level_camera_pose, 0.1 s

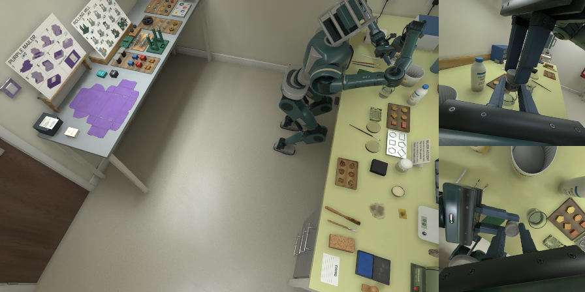R 935 1176 1159, 1 100 0, 56 -1 -83, 27. L 934 1209 1160, 12 6 -99, -99 0 -12, 24. Base. Camera 2184, -7 88 47, 100 8 0
R734794540501600500556499417027 L734802540512506401401500488024 B500500500

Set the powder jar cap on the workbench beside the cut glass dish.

R734793540501600500556499417000 L734802540512506401401500488000
